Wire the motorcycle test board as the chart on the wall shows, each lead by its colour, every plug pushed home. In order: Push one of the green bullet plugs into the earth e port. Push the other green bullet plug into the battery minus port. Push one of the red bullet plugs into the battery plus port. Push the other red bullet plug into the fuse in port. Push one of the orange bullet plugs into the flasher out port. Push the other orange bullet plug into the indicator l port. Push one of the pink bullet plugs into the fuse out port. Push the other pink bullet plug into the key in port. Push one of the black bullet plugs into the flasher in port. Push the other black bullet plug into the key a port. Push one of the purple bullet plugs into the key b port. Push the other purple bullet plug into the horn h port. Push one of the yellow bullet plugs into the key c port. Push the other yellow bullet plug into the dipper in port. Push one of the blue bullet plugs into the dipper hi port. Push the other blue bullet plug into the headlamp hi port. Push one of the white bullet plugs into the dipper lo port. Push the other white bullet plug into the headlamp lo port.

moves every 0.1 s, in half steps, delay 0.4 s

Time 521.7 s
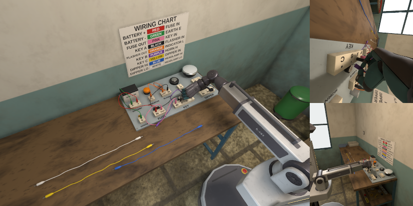C550 R543692432437564544448508415000t518538604i519557603m507532570r492529564l483531556e599657414

hold
R503498500500500506500t501504498i500497499m500500502r500501500l501500502
R506496500500500511500i500498499m500500503
R506498500t500503498m500500504r500501501l501500504
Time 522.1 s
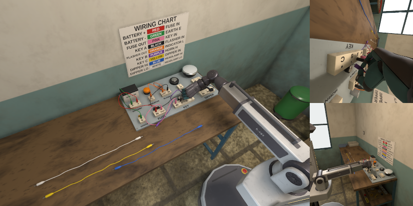C550 R543692432437564544448508415000t518538604i519557603m507532570r492529564l483531556e599657414

R504502501m500501504r499500502
R501506501m500501504r499500502l501500504
R501506501500500503500m500501503r499500502l501501504
R504502499507500513500i500498499m500500503
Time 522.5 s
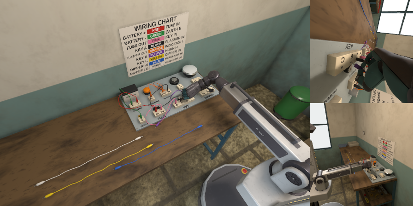C550 R544691432434561544448505415000t519538604i519557603m507532572r492529565l483531557e600659413

R508500497513500524500r500500501
R511500494514498528500
R510500496514498528500
R511500497511500523500
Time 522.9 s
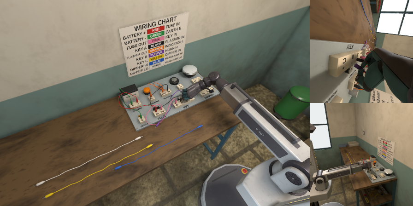C550 R544692432433559545447505415000t519538604i519557603m507533576r492530569l483531561e601660413

R511500497506500514500t501504498i501497499m500500499r500500498
R508500497t500503498r500500497l501500500
R507502496500500503500i500498499r500500498
Rm500500501r500500499l500500501
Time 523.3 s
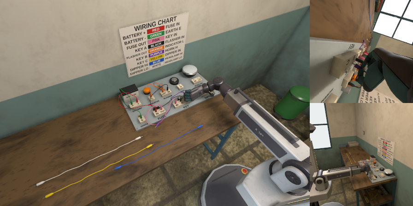C550 R545691431424542549447503415000t518538604i519557603m507533577r492530570l483531562e607667409

hold
Rm500501501r499500500
hold
hold
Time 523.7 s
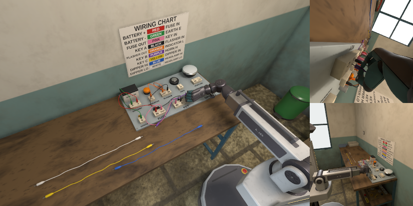C550 R547691430421535550447502415000t518537604i519557603m507533577r492530569l483531562e610669407

R501500501
hold
Rt500504498i501497499l501500501
Rt500506497i501495498m500499498r500500497l501500499
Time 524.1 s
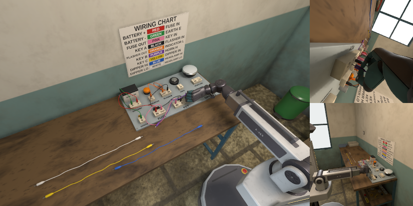C550 R547691430421535550447502415000t518537604i519557603m507534578r492530570l482531562e610669407

Rm500499496r500499496l501500497
R501500501503500500500m500499496
Rm500499496r500500496l501500497
Ri501495497m500500496r500500496
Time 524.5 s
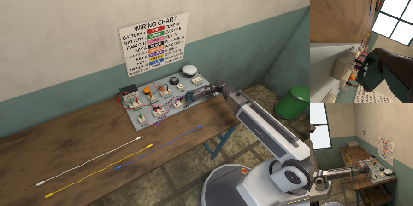C550 R547691430421535550447502415000t518537604i519557603m507534578r492530570l482531562e611669407

R501502501
hold
R500502503
hold
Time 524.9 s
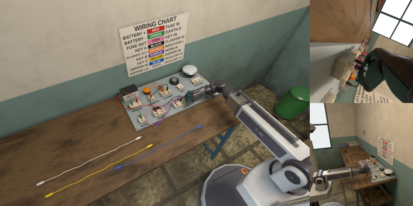C550 R547691430421535551447503415000t518537604i519557603m507533573r492529566l482531559e611669406

R499502501
hold
R500504500t501507496m500500499r500500498l501500500
Rt501508495i501493496
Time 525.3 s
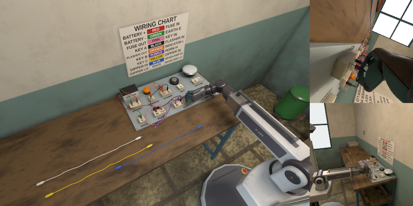C550 R547691430421535551447503415000t517537604i519557603m507533571r492529564l483531557e611669406

R503502503t501510494
R503502503t502511494i502491495
R500504503t502512493i502490494
Rt503513492i502489493
